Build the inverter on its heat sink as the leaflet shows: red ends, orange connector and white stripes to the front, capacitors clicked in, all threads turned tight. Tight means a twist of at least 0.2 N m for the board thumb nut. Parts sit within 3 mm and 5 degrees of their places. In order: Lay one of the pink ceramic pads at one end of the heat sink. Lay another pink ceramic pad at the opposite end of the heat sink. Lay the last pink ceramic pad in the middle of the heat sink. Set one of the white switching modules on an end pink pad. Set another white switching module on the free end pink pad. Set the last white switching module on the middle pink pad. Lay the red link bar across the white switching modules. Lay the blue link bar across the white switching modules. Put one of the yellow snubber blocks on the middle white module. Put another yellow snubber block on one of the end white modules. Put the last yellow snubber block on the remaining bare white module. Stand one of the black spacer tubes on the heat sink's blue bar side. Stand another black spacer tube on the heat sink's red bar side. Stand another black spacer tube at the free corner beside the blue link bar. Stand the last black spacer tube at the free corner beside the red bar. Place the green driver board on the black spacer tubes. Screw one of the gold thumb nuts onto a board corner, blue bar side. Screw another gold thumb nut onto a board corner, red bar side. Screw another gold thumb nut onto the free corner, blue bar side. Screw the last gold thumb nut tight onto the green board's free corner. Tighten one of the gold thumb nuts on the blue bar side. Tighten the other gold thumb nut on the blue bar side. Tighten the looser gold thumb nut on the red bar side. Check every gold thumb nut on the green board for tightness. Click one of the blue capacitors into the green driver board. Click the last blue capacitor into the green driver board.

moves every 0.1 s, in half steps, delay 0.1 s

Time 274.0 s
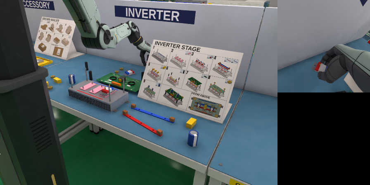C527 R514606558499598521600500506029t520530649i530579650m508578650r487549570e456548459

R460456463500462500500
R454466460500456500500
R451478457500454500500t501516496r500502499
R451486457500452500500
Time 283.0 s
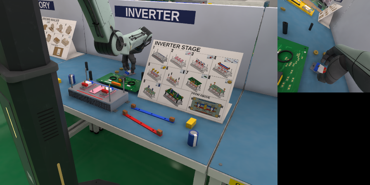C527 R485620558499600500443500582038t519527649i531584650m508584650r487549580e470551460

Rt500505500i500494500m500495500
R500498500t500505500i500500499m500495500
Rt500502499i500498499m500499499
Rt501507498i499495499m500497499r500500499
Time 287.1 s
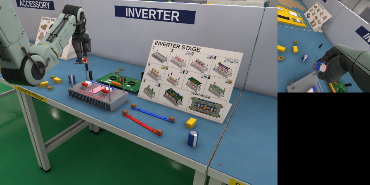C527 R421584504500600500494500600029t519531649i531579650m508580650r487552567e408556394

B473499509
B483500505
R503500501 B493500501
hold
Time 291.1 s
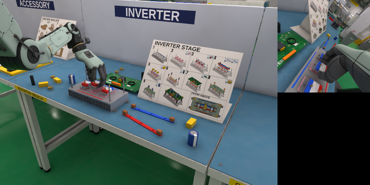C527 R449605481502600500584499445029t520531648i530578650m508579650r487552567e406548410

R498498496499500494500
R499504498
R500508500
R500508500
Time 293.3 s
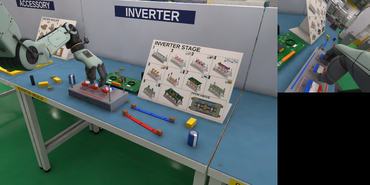C527 R449602481505600500584496445043t519524648i531586650m508587650r487549573e405548409

R500476500r500499506
R500492500
hold
Rr500500501
hold
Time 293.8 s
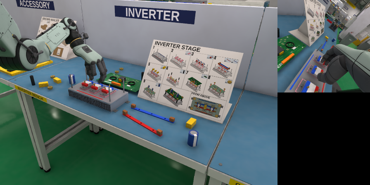C527 R449599481505600500584496445042t519526648i531586650m508587650r487548579e405548409

Rt500496501i499506501m500495497
Rt500484502i496519502m499480484
Rt500471501i493530500m499469464
Rt500468498i491529497m500473454
Rt500478497i493518496m501487463
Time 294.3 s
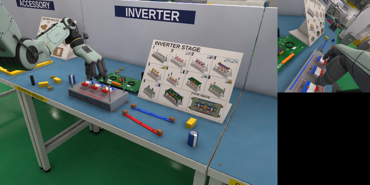C527 R449599481505600500584496445069t519498650i523617651m507555612r487548579e405548409

hold
Rm500499493
Rm500501495
R501496497t501501500i500498500
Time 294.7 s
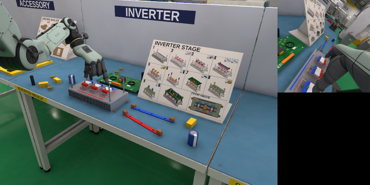C527 R449599481505600500584496445080t519488648i520623649m508552592r487548579e405548409

R508482490502494499500t501504501i500494501
R519468480504488498500t500507501i500493500
R536466464505476497500t500509501i500494499
R549472449507466497500t500511500i500495498
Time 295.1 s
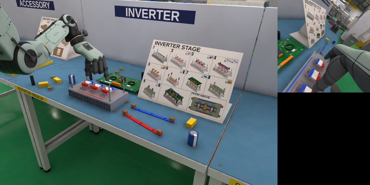C527 R453593477505600503589497454068t520495649i520612651m508553590r487548579e405551402

R560482435510460498500t500511500i500494499
R567490430513456499500t500510500i500492500
R568494432512456497500t500509499i500491496
R564496433512458497500t500509493i500490490
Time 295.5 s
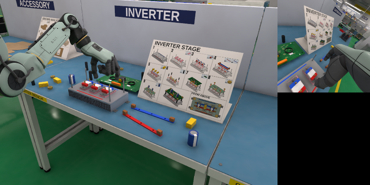C527 R467590463504599513599498485049t520509649i520601649m508553590r487548579e404558379

R560500439511462499500t501510486i501491485
R556502444509464500500t501509484i502491485
R550500451509468500500t501506487i502491491
R545500455509472500500t501506493i501491497
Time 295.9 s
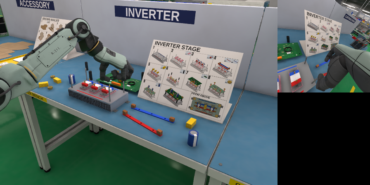C527 R479590450498598520599499513030t521521632i522588631m508553590r487548579e401560365

R544502458509472500500t501508497
R543504458507474501500t501510499i501495500
R541504459505476502500i500496500
R540504462505476502500t500502500i500497500
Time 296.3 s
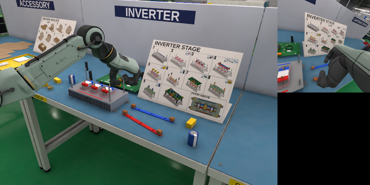C527 R488590441492597525594500533016t522531629i523580631m508552590r487548579e400560363

R542508461507474501500t500501500
R543512458507474501500t500501500
R544518458506472504500t500499499i500498499
R544524458504472505500t500502499i501496498m500500498r500500499
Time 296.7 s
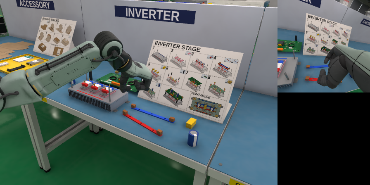C527 R498593432484595527586499552014t522532628i523579631m508552590r487548579e406560365

R546538457504472505500t500501500i500499500m501500500r500500501
R545552459504472505500t500503499i500498499m500500499r500500499
R537570465504476505500t500501501i500502501m500500501r500500501
R527582472502482504500
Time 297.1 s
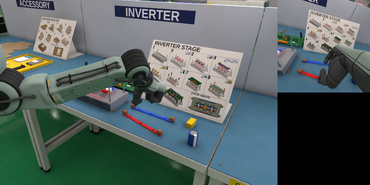C527 R507604424475593527573500568011t522535628i524577630m508552589r487548579e418558366

R515576484501490502500
R506558493
R501532497
R500510500
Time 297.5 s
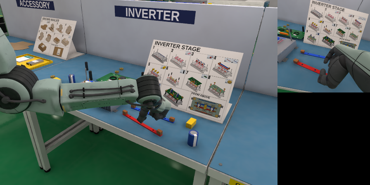C527 R509617421472592526570500572012t522534629i524579631m508552589r487548580e422557366

hold
R498500501
R498504501
R500522500
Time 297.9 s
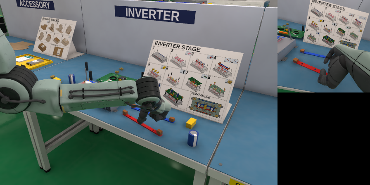C527 R509618421473593526570500571012t522534629i524579631m508552589r487548580e422557366

R501544497
R501550497
R500540500
R500522500499500498500
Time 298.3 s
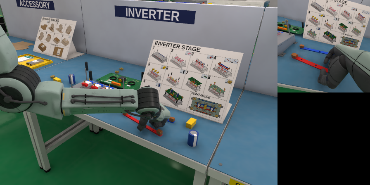C527 R509627421473593526570500572012t522534629i524579631m508552589r487548580e424556366

hold
hold
Rt499499500i499500500
Rt499501500i499498500
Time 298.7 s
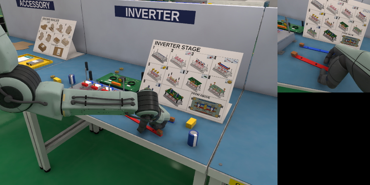C527 R509628421474593526570500572012t523535629i523579631m508552589r487548580e424556366

Rt499504500i500495500
hold
Ri501495500
Rt500502500i501495500
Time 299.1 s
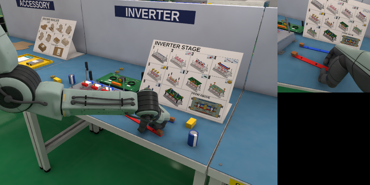C527 R509628421474593526570500572006t522538628i524574631m508552589r487548580e424556366

Ri501495500
Rt500502500i501495500
Rt499497500i500495500
Rt500497500i500495500
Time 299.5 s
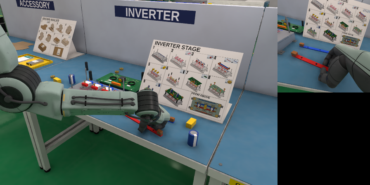C527 R509628421474593526570500572002t522539628i525568631m508552589r487548580e424556366

Rt500502500i500498499r500500499
Rt500505499i500498498m500500497r500500497
Ri500499498m500500496r500500496
Rt500505499i501496498r500500496
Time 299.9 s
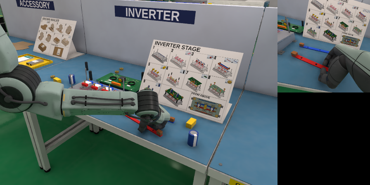C527 R509628421474593526570500572002t522539628i525567631m508552587r487548577e424556366

Rt500505499m500500496r500500497
Rt500506498i501494497m500500496r500501497
R500500500t500507498m500500496r500501497
R499476503i501493496m500500496r500501497
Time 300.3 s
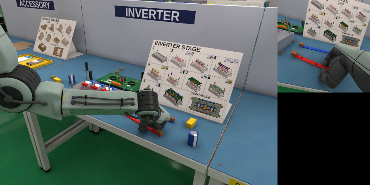C527 R509628421473593526570500572001t522539628i525567631m508553582r487549573e424556366

R497446503r500501497
R493414508t501508496i501492496m500500497r500501497
R483394516500498500500t502509496m500501497r500501497
R470392531501496502500
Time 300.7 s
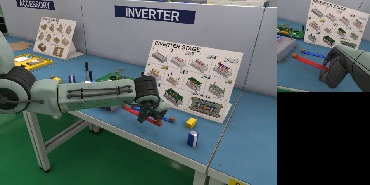C527 R507611423474593525570500572002t522539629i525567631m508553578r487550569e420557366

R453402546501494502500m500501498r500501498
R436424562501492502500
R424446574501492502500
R414468581501490502500
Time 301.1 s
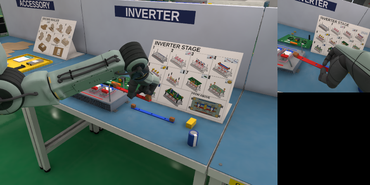C527 R494594436473593524566500575002t522539630i525567631m508554576r487551567e413559367

R413484584503490501500
R414496586503490501500
R414500586501490502500
R411506585501492502500
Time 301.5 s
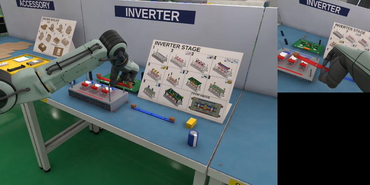C527 R474592455471593521560501580002t522539630i525567631m508554576r487551567e407559368

R413512584503492501500
R420522576503492501500
R433534564503492501500
R455544545
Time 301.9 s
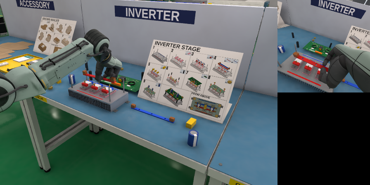C527 R456597471470593519555501583002t522539630i525567631m508554576r487551567e404559369

R478546523503498501500
R493532508
hold
hold
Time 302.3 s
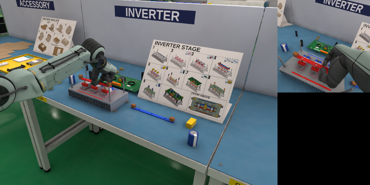C527 R453604474469593520554500584002t522539630i525567631m508554576r487551567e404559369

Rt500510495
hold
R500500500501498502500
R500500500500496504500
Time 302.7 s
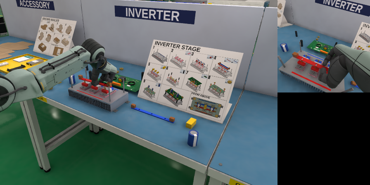C527 R453604474468593520554500584002t522539630i525567631m508554576r487551567e404559369

R502500499498496505500
hold
R501500502500498504500
R501500502501496506500
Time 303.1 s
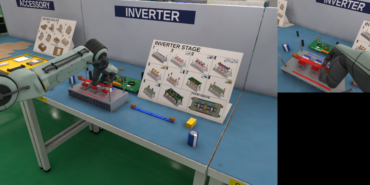C527 R453604474465592519552503585002t522539630i525567631m508554576r487552567e405559370

R503498501498496505500
R503498501498496505500
R500500500500496504500
R500502500500498504500
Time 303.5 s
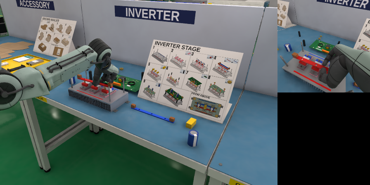C527 R453605475461591517549505587002t522539630i525567631m508554576r487552567e407559372

R500502500
R500504500
R500508500
R500510500t501510494i501493497
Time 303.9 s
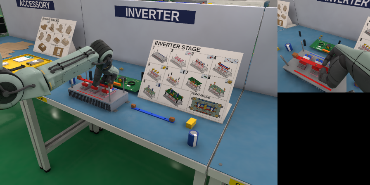C527 R453606475460590516549506587002t522539630i525567631m508554576r487552567e408559373

R500508500
R500508500
R500508500
R500508500
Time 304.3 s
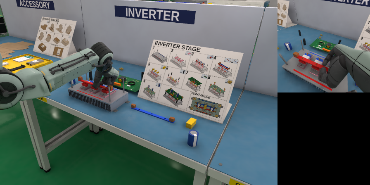C527 R453608475460590516549506587002t522540629i524567632m508554576r487552567e408559373

R500508500
R500508500
hold
hold
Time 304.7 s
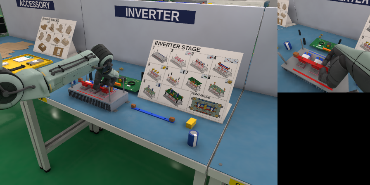C527 R453609475460590517549506587002t522540629i524567632m508554576r487552567e408559373

R500500500
hold
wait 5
R500498500
R500500500t500507496i501494497
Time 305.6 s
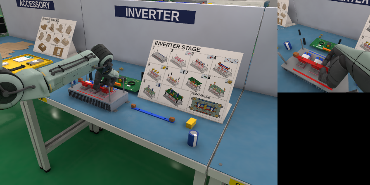C527 R453609475460590516549506587002t522540629i524567632m508554576r487552567e408559373

R500502500t500502499i500498499
R500504500500498500500t500499500i500501500
hold
Rt500499500i500502500
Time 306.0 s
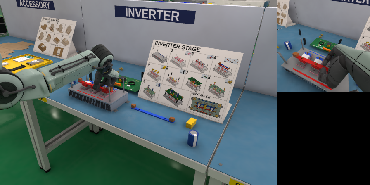C527 R453610475460590516548506587003t522539629i524568632m508554576r487551567e408559373

Rt500498500
R499500498t500496500i499503500
R499498498t500498500i500502500m500500501r500499502
R500476500t500497500i499505500m500499503
